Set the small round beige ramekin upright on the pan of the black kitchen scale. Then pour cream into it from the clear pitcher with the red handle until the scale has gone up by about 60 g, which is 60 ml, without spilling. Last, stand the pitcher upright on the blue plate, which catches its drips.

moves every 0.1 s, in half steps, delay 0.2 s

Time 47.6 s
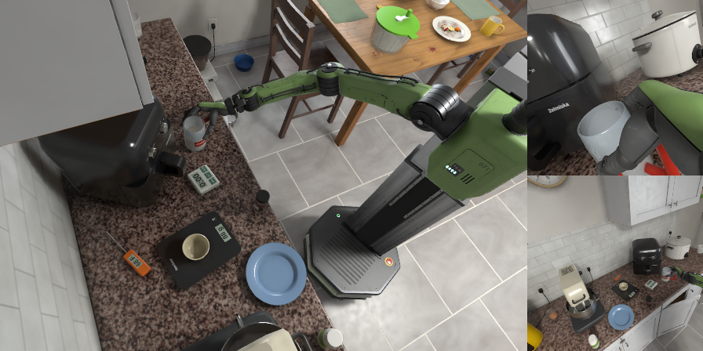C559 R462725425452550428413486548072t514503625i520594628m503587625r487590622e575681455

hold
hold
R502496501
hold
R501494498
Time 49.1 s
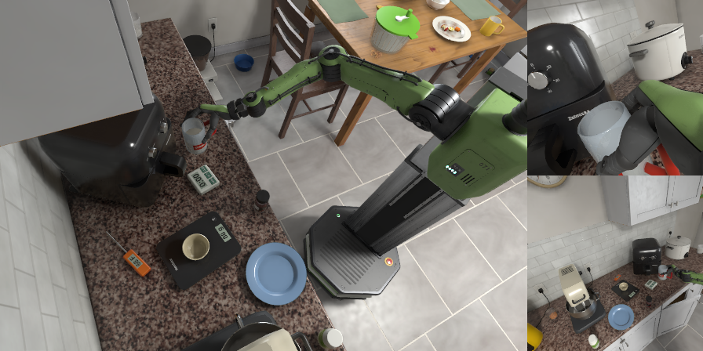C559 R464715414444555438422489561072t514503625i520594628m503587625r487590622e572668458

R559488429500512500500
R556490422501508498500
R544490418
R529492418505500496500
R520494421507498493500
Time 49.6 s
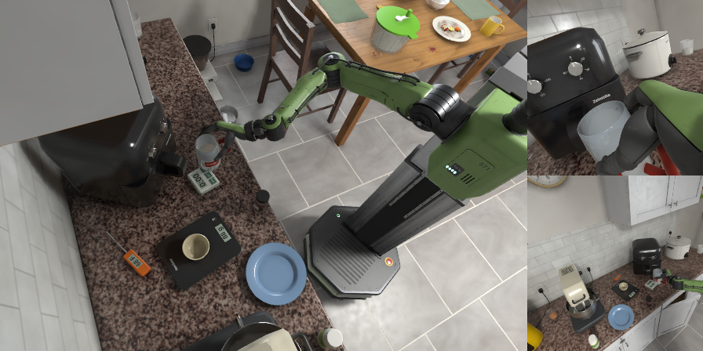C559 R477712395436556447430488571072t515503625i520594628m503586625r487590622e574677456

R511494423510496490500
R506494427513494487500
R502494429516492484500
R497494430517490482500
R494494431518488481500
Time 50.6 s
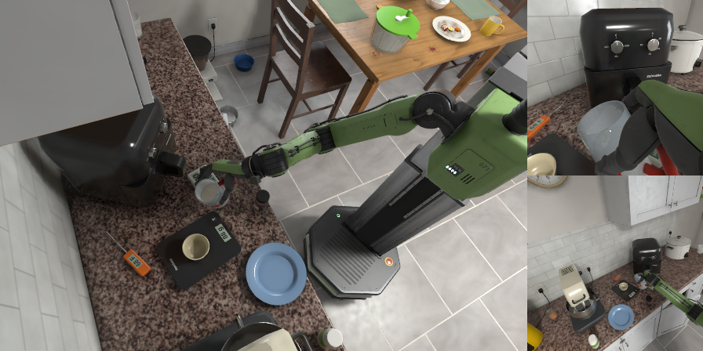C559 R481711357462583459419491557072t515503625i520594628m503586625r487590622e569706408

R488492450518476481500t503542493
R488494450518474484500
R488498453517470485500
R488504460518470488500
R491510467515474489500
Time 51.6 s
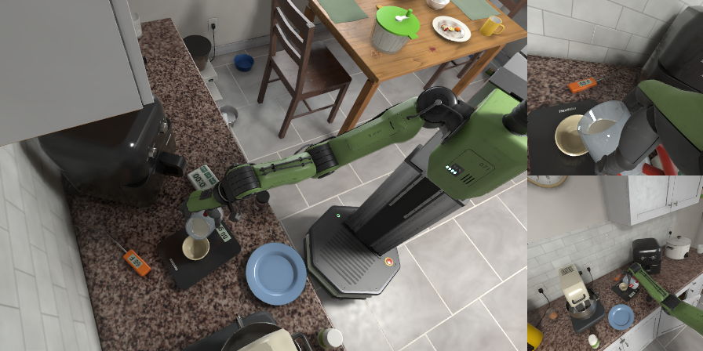C559 R477714335501598482401504515072t515503625i520594628m504586625r487590622e561690378

hold
hold
hold
hold
hold
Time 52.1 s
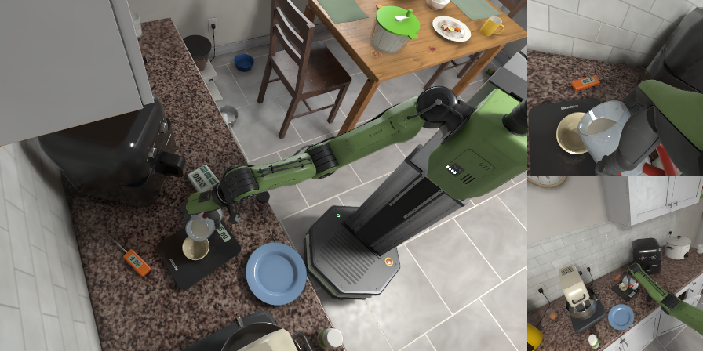C559 R477715334502599483401504513072t515503625i520594628m504586625r487590622e560690377

R502494504
hold
hold
R502498501
hold
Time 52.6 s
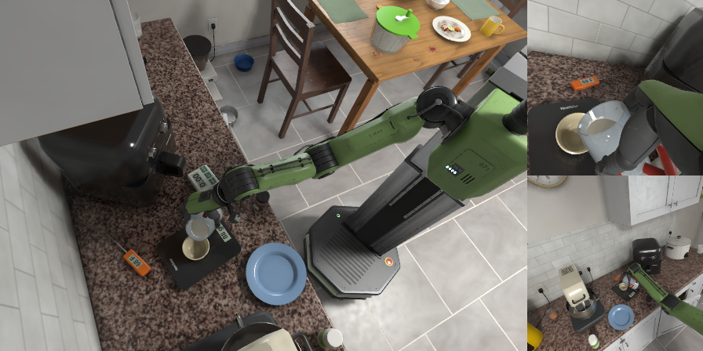C559 R477715335502599483401504513072t515503625i520594628m504586625r487590622e560690377

hold
hold
hold
hold
hold
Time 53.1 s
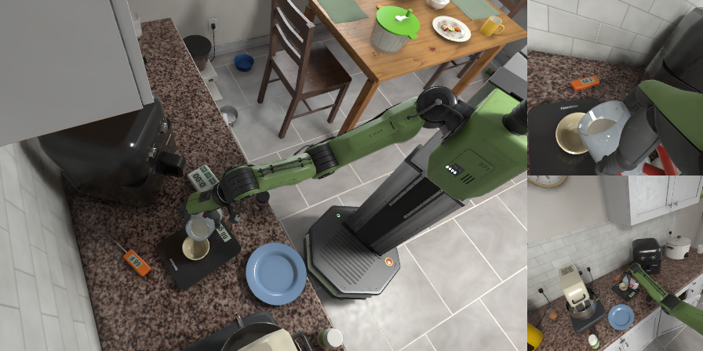C559 R477715335502599483401504513072t515503625i520594628m504586625r487590622e560690377

hold
Ri500487502m501488499
R502498501503498499500
R499498502504496498500
R497500501506492499500t502540494m500486498
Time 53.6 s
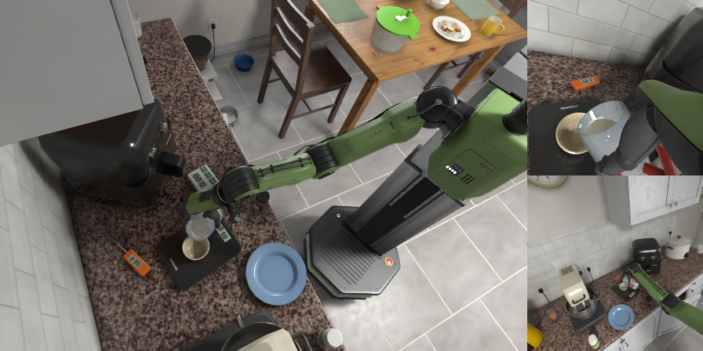C559 R477715335502599483401504513071t515503625i520594628m504587626r487590622e560690377

R494500501508490498500
R494502501509488497500
R493500500509486497500
R494500501510486500500
R494498501510484500500
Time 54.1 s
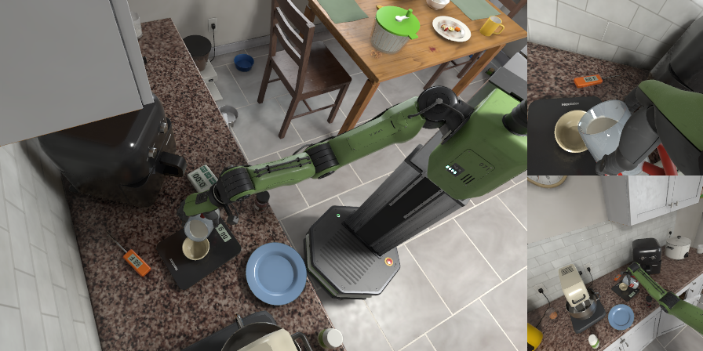C559 R475716335505599489400506505071t514504625i521594628m505588626r487590622e559687376

R494498501510484500500
R494500501510484500500
R493500500510484500500
R494498498510482500500
R494498498510482500500
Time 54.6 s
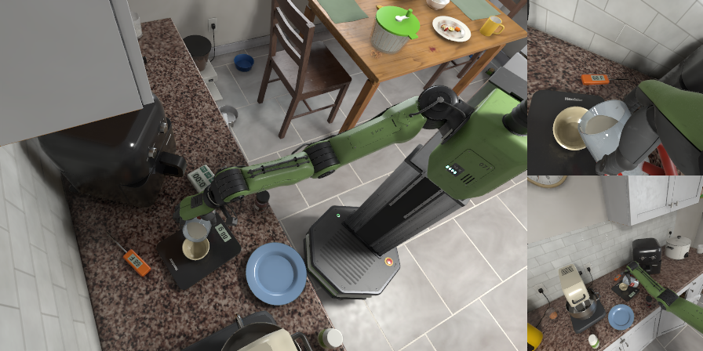C559 R473717335507600499401507491071t514504625i521594628m505588626r487590622e558682373

R494500498510482500500
R494500498510482500500
R496500499509484501500
R497498501506488502500t504540494m499485498
R499496502504492501500
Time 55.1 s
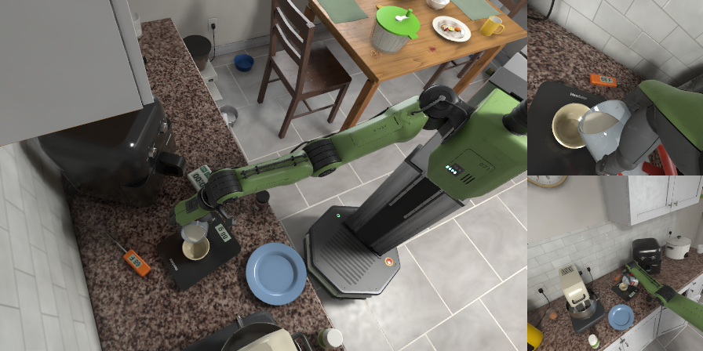C559 R471718334507599508404509475071t515504625i521594628m505588626r487590622e556675371

R500496500504494501500
R500498500504494501500
R500498500
R500496500502498501500
hold
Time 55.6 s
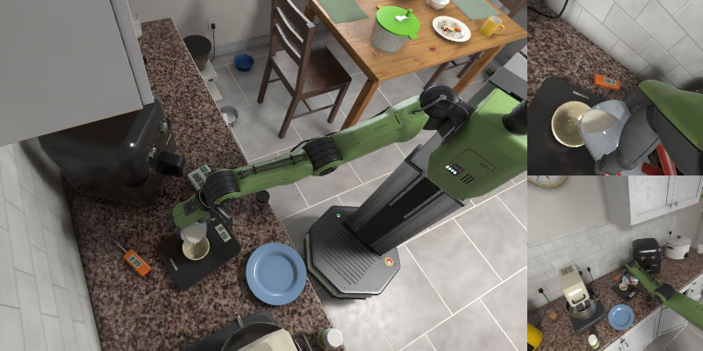C559 R470718334506599513406510467071t516504625i520594628m504587626r487590622e555672370

Rt501540494m500486498
hold
hold
hold
hold
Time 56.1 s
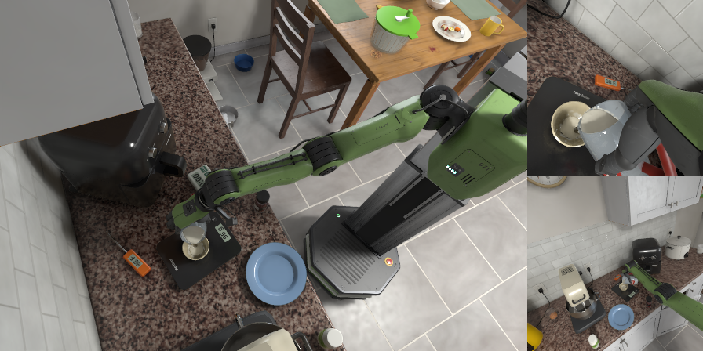C559 R470718334505599513407510466071t515504625i520594628m504587626r487590622e555671370

hold
hold
hold
hold
hold
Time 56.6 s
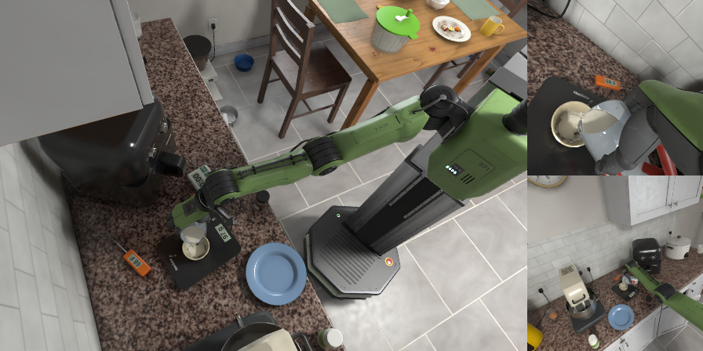C559 R470718334505599513407510466071t515504625i520594628m504587626r487590622e555671370

hold
R500498500503494499500
R498498499504490501500
R498498499504490501500
R500498500504492501500
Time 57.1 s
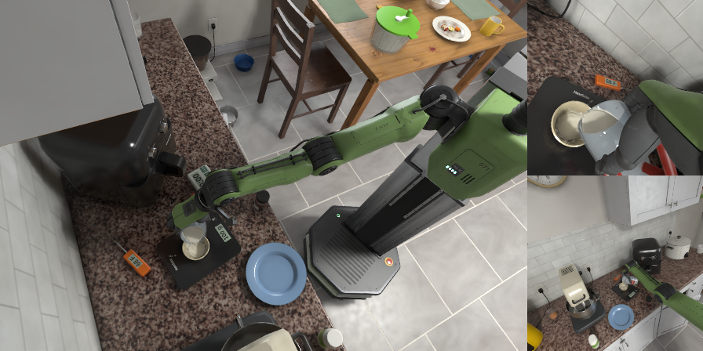C559 R470718334505599514407510464071t515504625i520594628m504587626r487590622e555670369

R500496500
R500498500502496501500
R498496499503494502500
R500496500503494499500t501540493i501488501
R500498500503496499500
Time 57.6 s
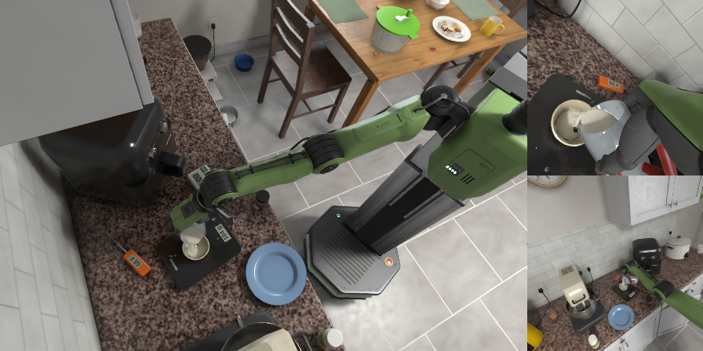C559 R469718334504599517410510458071t515504625i520594628m504587626r487590622e555667368

hold
R502498501502498501500
hold
hold
hold
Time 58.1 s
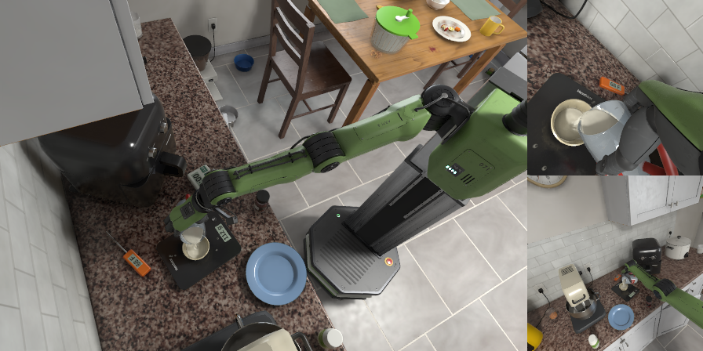C559 R469718334503598518411511455072t514504625i521595627m504587626r487590622e554665368

hold
hold
hold
Rt504541494
hold
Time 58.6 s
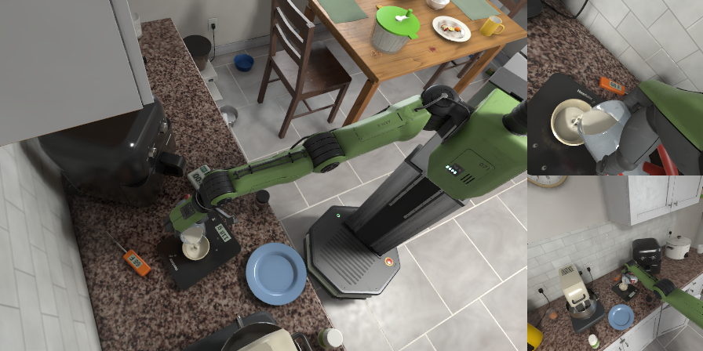C559 R469718334503598518411511455072t514504625i521595627m504587626r487590622e554665368

hold
hold
hold
hold
hold
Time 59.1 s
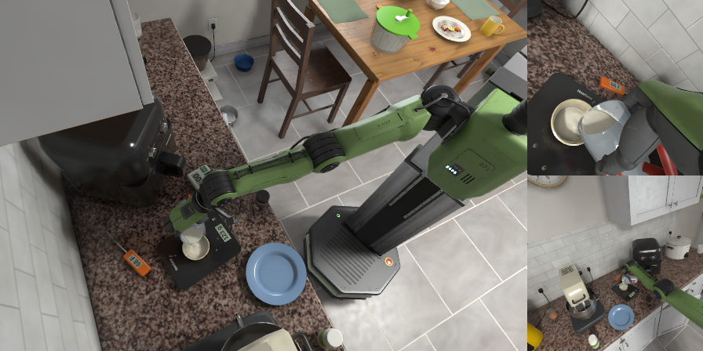C559 R469718334503598518411511455072t515504625i521595627m504587626r487590622e554665368

hold
hold
hold
hold
hold
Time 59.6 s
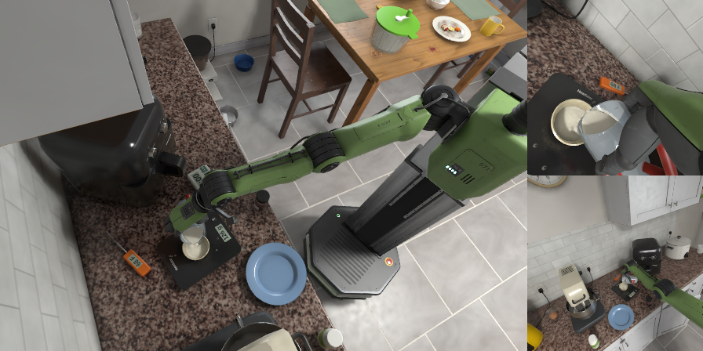C559 R469718334503598518411511455072t515504625i521595627m504587626r487590622e554665368

hold
hold
hold
hold
hold
